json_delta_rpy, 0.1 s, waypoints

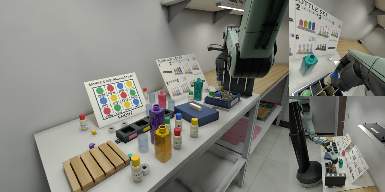R 584 -356 156, 0 0 -100, 84 -55 0, 7, tips 20 38 148, 21 75 150, 8 54 76, -13 51 67. Base. Camera -135 324 378, 91 -26 -33, -30 -95 -7

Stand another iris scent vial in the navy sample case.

{"arm": {"position": {"x": -1.3, "y": 1.2, "z": -30.3}, "rotation": {"roll": 0.7, "pitch": 0.5, "yaw": 0.3}, "grip": 0.00, "thumb": {"thumb_x": 0.5, "thumb_y": 11.6, "thumb_z": -3.4}, "index": {"index_x": 1.7, "index_y": -11.3, "index_z": -3.9}, "middle": {"middle_x": 0.0, "middle_y": -0.3, "middle_z": 0.3}, "ring": {"ring_x": 0.0, "ring_y": -0.8, "ring_z": 0.6}}, "base": {"forward": 0.2, "left": 0.0, "turn_left": -0.1}}
